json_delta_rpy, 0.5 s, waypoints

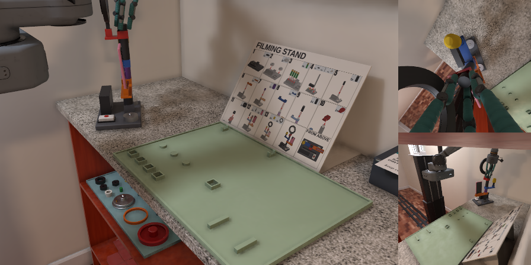R 488 325 1203, -17 12 -98, 98 -11 -19, 32. Camera -2 -810 1386, 52 74 -43, 82 -57 -1

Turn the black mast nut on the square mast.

{"arm": {"position": {"x": -0.6, "y": -0.8, "z": 1.0}, "rotation": {"roll": -0.2, "pitch": 0.2, "yaw": 0.0}, "grip": 0.39}}
